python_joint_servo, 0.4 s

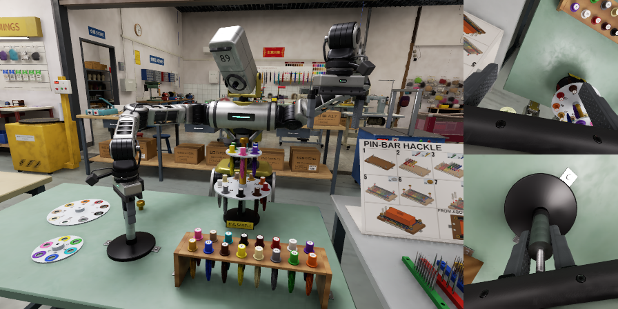R joints 93 35 -107 63 -81 78 -113, 566 -268 101, 0 0 -100, -64 -77 0, 25. L joints 130 40 -110 69 -65 107 -139, 490 290 394, 0 0 -100, 23 -97 0, 110. Torso joints 368. Base. Camera 1170 133 477, -95 -15 -26, -16 99 2
right.servo_j([1.620, 0.611, -1.864, 1.102, -1.413, 1.353, -1.978])
right.gripper.move(0.025)
left.servo_j([2.265, 0.699, -1.915, 1.204, -1.131, 1.868, -2.430])
left.gripper.move(0.110)
torso.move(0.368)
base.move(0.000, 0.000, 0.000)

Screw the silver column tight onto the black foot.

right.servo_j([1.668, 0.604, -1.942, 1.109, -1.354, 1.327, -1.019])
right.gripper.move(0.019)
left.servo_j([2.271, 0.693, -1.913, 1.192, -1.128, 1.878, -2.434])
torso.move(0.364)
